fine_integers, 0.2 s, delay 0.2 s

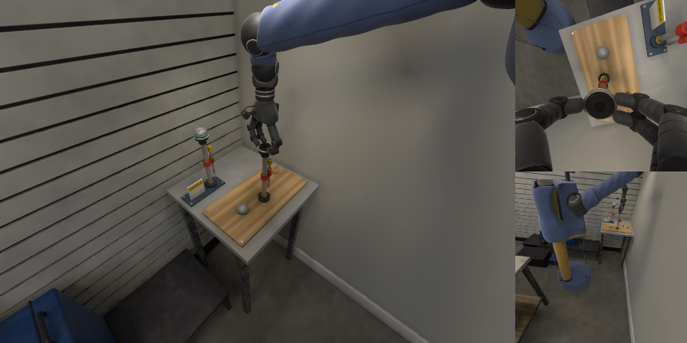R 757 115 1043, -5 -2 -100, 75 66 -5, 43, tips 0 -37 160, 15 28 159, -15 29 159. Base. Head 11 40. Camera 140 15 1462, 75 15 -65, 20 -98 0
75675,11483,104349,-12783,-28308,669,4306,0,-3682,16022,1517,2801,15894,-1517,2948,15860,0,0,0,2003,7016

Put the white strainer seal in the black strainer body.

75660,11574,104349,-12758,-28310,650,7553,0,-5884,17631,1517,5298,17698,-1517,5445,17663,11,6,4,1997,7018
